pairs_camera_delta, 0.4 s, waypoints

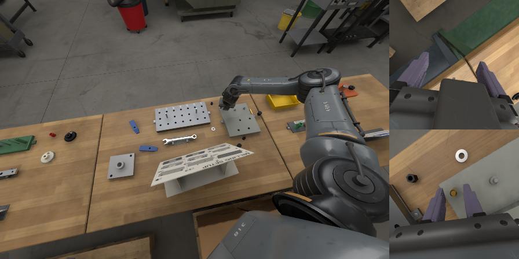R 207 -157 901, 6 10 99, 99 14 -7, 36. L -458 530 466, -34 38 86, -81 -59 -6, 94. Base. Head -41 63. Camera 777, 0 -45 -89

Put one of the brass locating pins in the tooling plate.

R: position x=+0 y=+0 z=+0 rotation rx=+0.0 ry=+0.0 rz=+0.0 grip=-28 | L: position x=+0 y=+0 z=+0 rotation rx=-0.2 ry=+0.6 rz=+0.2 | base forward=+0 left=+0 turn_left=+0.0 | head pan=+0.1 tilt=+0.0
